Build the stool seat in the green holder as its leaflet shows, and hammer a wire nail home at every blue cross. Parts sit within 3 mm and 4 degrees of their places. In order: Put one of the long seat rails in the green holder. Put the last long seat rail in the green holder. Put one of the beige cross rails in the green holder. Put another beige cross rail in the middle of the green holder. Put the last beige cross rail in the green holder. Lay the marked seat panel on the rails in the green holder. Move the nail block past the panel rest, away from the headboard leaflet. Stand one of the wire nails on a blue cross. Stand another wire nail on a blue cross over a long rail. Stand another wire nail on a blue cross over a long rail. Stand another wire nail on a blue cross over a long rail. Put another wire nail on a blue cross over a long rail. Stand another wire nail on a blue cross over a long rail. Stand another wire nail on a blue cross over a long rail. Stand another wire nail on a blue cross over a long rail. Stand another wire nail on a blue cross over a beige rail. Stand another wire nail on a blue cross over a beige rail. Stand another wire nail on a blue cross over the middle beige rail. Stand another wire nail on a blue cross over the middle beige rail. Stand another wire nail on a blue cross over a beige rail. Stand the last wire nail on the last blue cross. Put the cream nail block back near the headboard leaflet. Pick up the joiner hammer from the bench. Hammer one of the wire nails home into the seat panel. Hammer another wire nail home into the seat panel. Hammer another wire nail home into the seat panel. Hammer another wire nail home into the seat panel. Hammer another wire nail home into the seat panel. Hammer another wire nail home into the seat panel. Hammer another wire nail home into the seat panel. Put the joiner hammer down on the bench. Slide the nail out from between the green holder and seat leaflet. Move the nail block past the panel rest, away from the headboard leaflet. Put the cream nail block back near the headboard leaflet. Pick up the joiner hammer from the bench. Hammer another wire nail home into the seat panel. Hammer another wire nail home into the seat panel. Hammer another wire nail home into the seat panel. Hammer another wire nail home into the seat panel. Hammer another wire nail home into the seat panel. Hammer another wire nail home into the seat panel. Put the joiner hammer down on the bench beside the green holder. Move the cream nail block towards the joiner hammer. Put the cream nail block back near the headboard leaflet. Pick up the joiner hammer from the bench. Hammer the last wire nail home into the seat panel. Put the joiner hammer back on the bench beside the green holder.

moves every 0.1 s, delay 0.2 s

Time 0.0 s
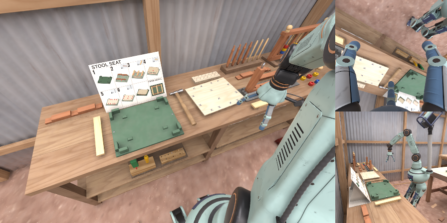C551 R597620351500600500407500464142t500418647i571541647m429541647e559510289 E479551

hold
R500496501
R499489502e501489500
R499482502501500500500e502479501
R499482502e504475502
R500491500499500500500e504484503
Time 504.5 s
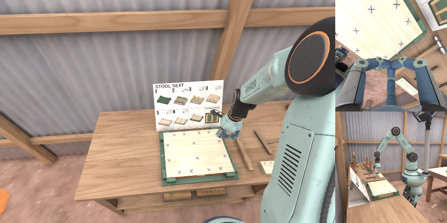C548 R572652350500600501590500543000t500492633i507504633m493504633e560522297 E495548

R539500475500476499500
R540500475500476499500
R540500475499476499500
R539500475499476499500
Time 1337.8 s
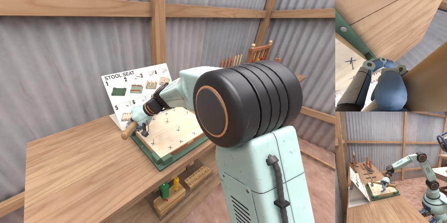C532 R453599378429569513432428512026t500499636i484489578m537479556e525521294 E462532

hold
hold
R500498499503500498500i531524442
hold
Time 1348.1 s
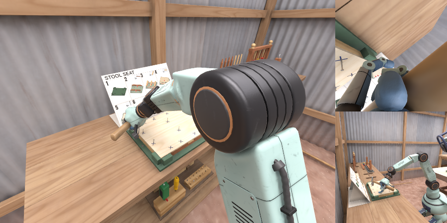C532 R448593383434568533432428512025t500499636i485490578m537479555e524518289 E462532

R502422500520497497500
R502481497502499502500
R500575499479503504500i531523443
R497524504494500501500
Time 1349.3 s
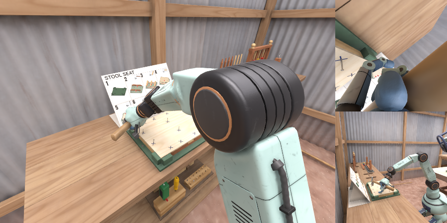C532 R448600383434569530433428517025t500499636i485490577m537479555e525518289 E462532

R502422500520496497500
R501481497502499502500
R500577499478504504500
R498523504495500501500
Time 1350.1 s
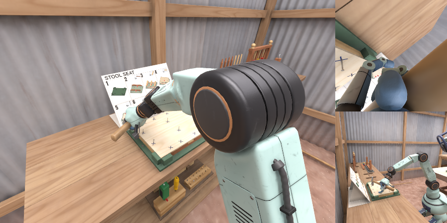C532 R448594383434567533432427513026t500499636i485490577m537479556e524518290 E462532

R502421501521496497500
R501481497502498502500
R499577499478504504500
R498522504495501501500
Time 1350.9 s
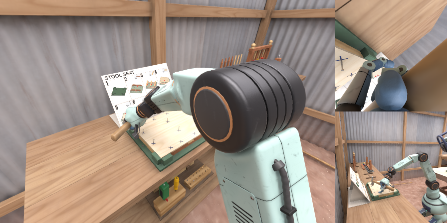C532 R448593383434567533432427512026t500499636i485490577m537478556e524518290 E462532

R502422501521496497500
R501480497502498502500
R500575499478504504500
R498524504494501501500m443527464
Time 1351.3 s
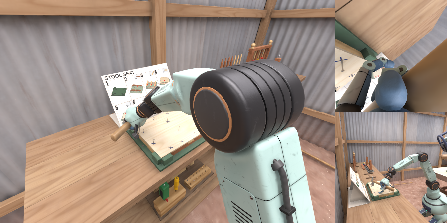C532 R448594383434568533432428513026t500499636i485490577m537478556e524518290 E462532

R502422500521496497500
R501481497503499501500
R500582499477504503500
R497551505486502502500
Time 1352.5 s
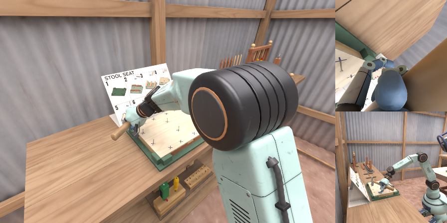C532 R448600383433569528434428518025t500499636i485490577m537478556e523521294 E462532

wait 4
R499499500
R497499499 B499497500
R494499498 B497494500
R492499498i530523443 B495491500
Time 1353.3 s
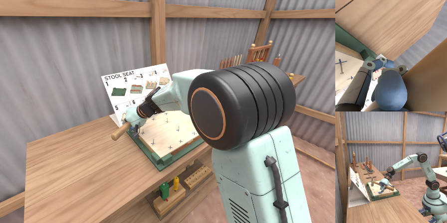C532 R448601383432568527434427519025t500499636i485490577m537478556e523521294 E462532

R489499497 B494489500
R488499497 B494488500
R488499497 B494488500
R488499497 B495489500
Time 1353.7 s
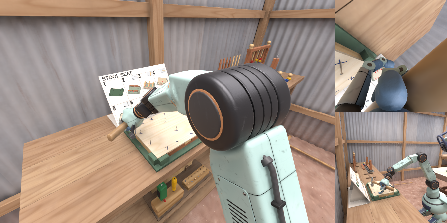C532 R444601382432568527434427519025t500499636i485490577m537478556e522521295 E462532

R489499497 B495490500
R492499498 B496492500
R495499499 B497494500
hold
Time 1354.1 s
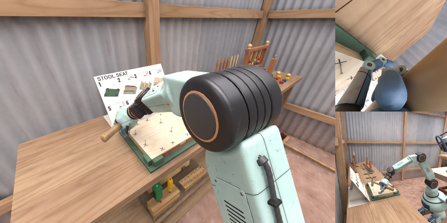C532 R439601381432568527434427519025t500499636i485490577m537478556e520522295 E462532

R499500500
R499499501 B498501500
R498499503m443528464 B496500500
R498498504 B494499500
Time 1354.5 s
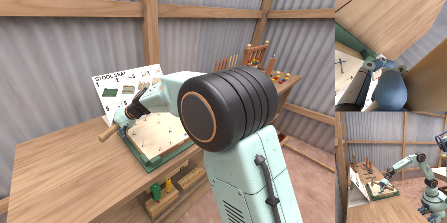C532 R437601381432568527434427519025t500499636i485490577m537478556e519523295 E462532

R496499505 B492499500
R495499506 B491500500
R494499507 B489500500
R492499509 B488500500
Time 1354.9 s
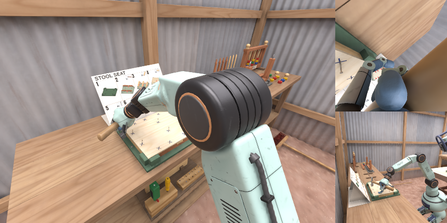C532 R435601383432568527434427519025t500499636i485490577m537478556e518524297 E462532

R492499510 B487499500
R492499510 B486499500
R491498511 B485499500
R491498511 B484499500
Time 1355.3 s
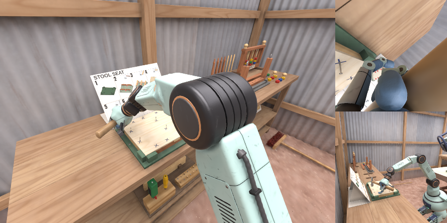C532 R432601387432569527434427519025t500499636i485490577m537478556e516527300 E462532

R490499512 B484500500
R491499512 B484500500
R490499511 B484499500
R491499512 B484499500
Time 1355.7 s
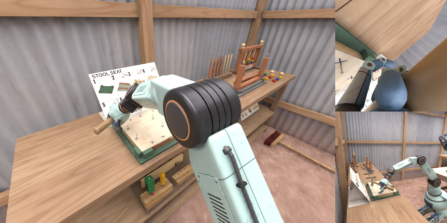C532 R427601392432569527434427519025t500499636i485490577m537478556e513531305 E462532

R491499512 B485499500
R490499511 B486500500
R492499510 B486500500
R493499509 B487499500
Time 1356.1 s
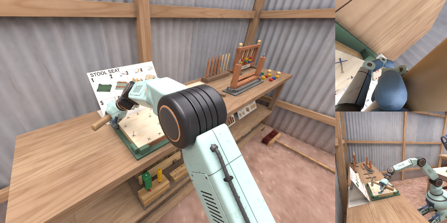C532 R423601397432569527434427519025t500499636i485490577m537478556e510536309 E462532

R494498508 B488499500
R494499508 B490500500
R494499507 B491500500
R496499505 B493500500
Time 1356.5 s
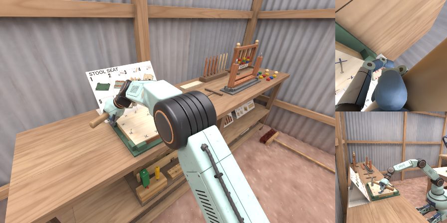C532 R419601401432569527434427519025t500499636i485490577m537478556e507541313 E462532

R498499504 B494500500
R498499502 B496500500
hold
hold
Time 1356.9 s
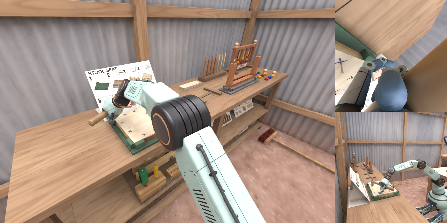C532 R417600404432568527434427519025t500499636i485490577m537478556e506544315 E462532

hold
R507463495505495498500
R512445492505492498500
R506515496485499502500
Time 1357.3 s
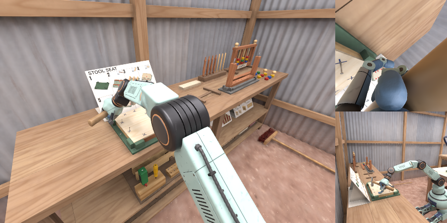C532 R416601404432568527434427519025t500499636i485490577m537478556e506544315 E462532

R495598502466507507500
R496539504489502502500
R506429494522494494500
R502468497506497501500
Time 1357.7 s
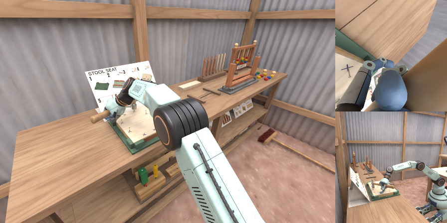C532 R418607403428569513438429532025t500499636i485490577m537478559e506550321 E462532

R497573501474507507500
R495557506482504505500
R504439499519494496500
R502453494511494500500
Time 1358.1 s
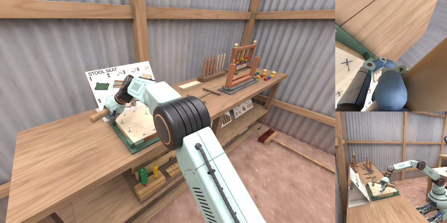C532 R418606403429570514436429531025t500499636i485490577m537479557e506549320 E462532

R498552500480505506500i530523443
R495572506477506505500
R502463501512497497500
R504441492515494498500
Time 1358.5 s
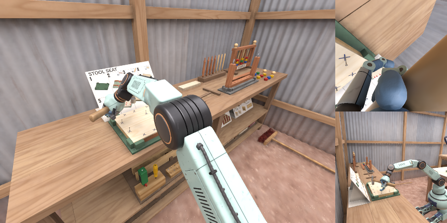C532 R418603403429569515436429529025t500499636i485490577m537479556e506548320 E462532

R499527499488503505500
R495581505474506506500
R500493503503498499500
R505433492519493496500
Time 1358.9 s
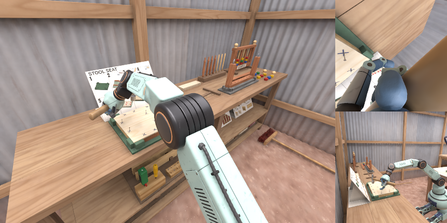C532 R418599403430569517436428525025t500499636i485490577m537479556e506546319 E462532

R500507499494501503500
R495584504472507507500
R497517504495501501500
R506427492521493495500i530523444
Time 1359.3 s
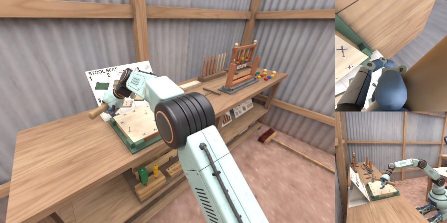C532 R418596403430569519434428522025t500499636i485490577m537479556e506545318 E462532

R501485497500498503500
R496582503471507507500
R496540506488503503500
R505429495522494495500
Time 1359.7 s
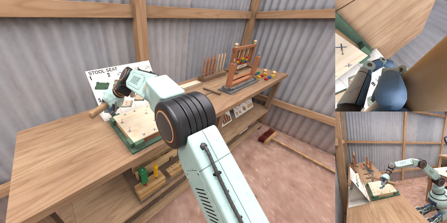C532 R419593403430569520434428520025t500499636i485490577m537479556e507544317 E462532

R501466494506497501500
R497571501474507507500
R495559506482504505500
R504439499519494496500
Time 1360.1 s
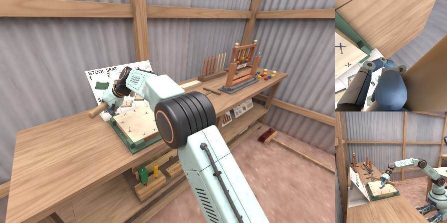C532 R419591403431569521433428518025t500499636i485490577m537479556e507543316 E462532

R502452494511495499500
R498555500479506506500
R495572506477506505500
R502463501513496497500
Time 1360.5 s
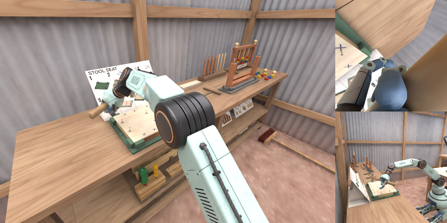C532 R419590403431569522433428516025t500499636i485490577m537478556e507542316 E462532

R504441492516493498500
R499529499487503504500i529524443
R495581505474507506500
R500491503504499499500
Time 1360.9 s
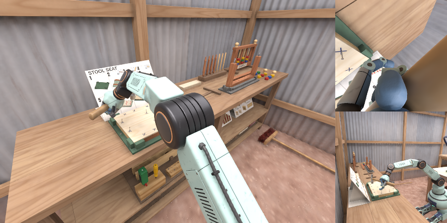C532 R419590402430568522433427516025t500499636i485490577m537478556e508542315 E462532

R505433491519493495500
R500507498494501503500
R495584504472507507500
R498516504496501501500
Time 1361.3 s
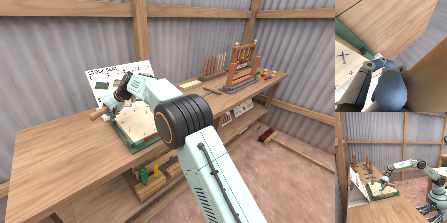C532 R419591402431569522433428516025t500499636i485490577m537478556e508542315 E462532

R506428493522493494500
R501486498501498502500
R496581502472507507500
R496538505488503503500
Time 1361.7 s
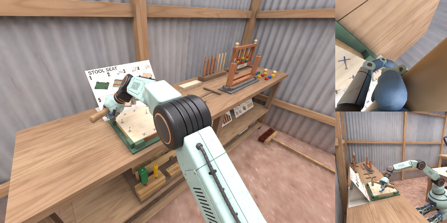C532 R419592402431569522433428516025t500499636i485490577m537478556e508542315 E462532

R505428496521494495500
R502467496506497501500
R497572501475507507500
R495558505482504504500
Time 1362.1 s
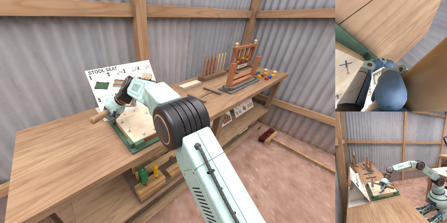C532 R419594402431569521433428518025t500499636i485490577m537478556e508543315 E462532

R504439499519494495500
R502451493512495499500m442527463
R498553500480506506500
R494584507474507506500
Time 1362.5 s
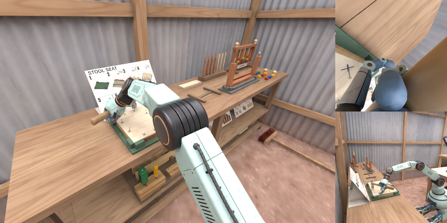C532 R419596402431570520433428520025t500499636i486490577m537478556e508544315 E462532

R499495503502498500500
R501456493511494499500
R501468498507497501500
R501498500499500500500
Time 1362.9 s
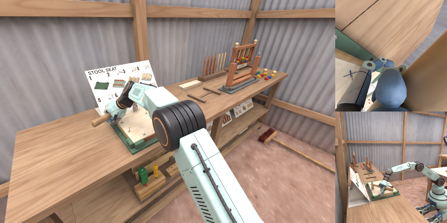C532 R418604403431571516434430527025t500499636i486490577m537478556e506548318 E462532

R499507501497501500500
R500505500498501501500
hold
Rm443528464
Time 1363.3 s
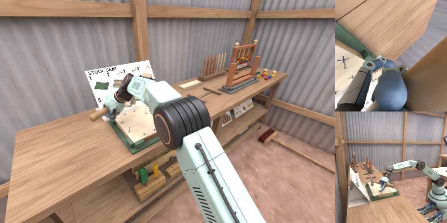C532 R418597402430569517435428523025t500499636i486490577m537478556e507546317 E462532

Ri529523443
hold
hold
Ri530523443
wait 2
R497499503502502497500
R494499506502506497500
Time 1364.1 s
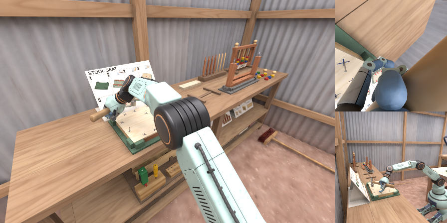C532 R418598403429568516436427524025t500499636i485490577m537478556e507546318 E462532

R491500509502510498500
R489500512503512498500
R486500514503514497500
R486500515503515497500
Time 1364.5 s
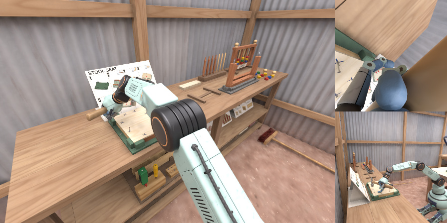C532 R415599406432569524438428531025t500499636i485490577m537478556e505548318 E462532

R487499514503514498500
R489500513503512498500
R491499509503509498500
R494499506503507498500
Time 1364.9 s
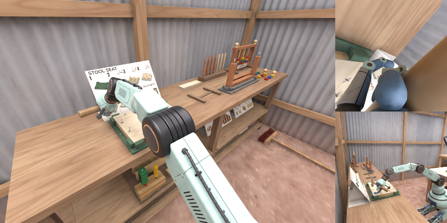C532 R410599412438569537444428541025t500499636i485490577m537478556e500553319 E462532

R497499503502504498500
hold
hold
hold
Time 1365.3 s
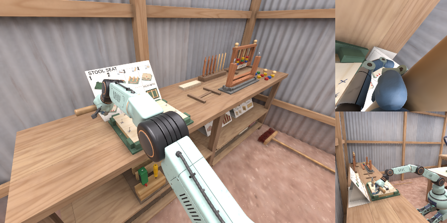C532 R407599416443569545448427545025t500499636i485490577m537478556e497557319 E462532

hold
R501499499
R505488496506496494500m443529463
R511468490515490487500i530522443
R507501494507496493500
R492585507483513509500
